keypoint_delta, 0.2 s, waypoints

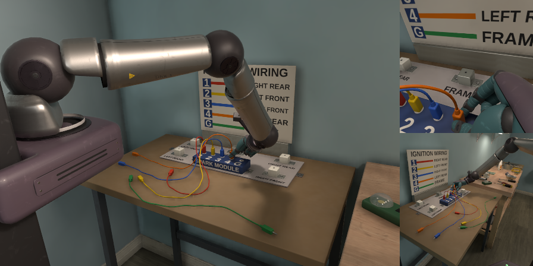R 104 448 1023, -58 73 35, 47 -5 88, 0, tips 20 35 124, 17 56 126, 6 45 62, -10 43 56, -22 42 51. Base. Camera 503, -2 33 94, 100 5 0

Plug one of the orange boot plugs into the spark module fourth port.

R497500502501502500497503492t501535482i507464478m500500500r500499500l501499501
